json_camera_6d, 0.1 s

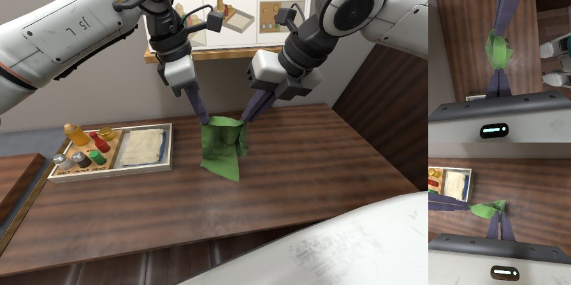R 93 -70 416, -27 41 87, 96 4 28, 7. L -26 -66 415, 27 60 75, 16 74 -65, 2. Base. Head -19 49. Camera 1305, 0 -66 -75
{"right": {"position": [0.093, -0.070, 0.416], "rotation": [-0.080, -0.911, 0.405, 0.958, 0.041, 0.283], "gripper": 0.007}, "left": {"position": [-0.026, -0.066, 0.415], "rotation": [0.950, -0.293, -0.103, 0.158, 0.741, -0.653], "gripper": 0.002}, "base": [0.000, 0.000, 0.000], "head": [-0.329, 0.850]}

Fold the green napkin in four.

{"right": {"position": [0.093, -0.070, 0.416], "rotation": [-0.080, -0.911, 0.405, 0.958, 0.042, 0.282], "gripper": 0.005}, "left": {"position": [-0.027, -0.065, 0.415], "rotation": [0.950, -0.294, -0.103, 0.158, 0.740, -0.653], "gripper": 0.005}, "base": [0.000, 0.000, 0.000], "head": [-0.327, 0.850]}
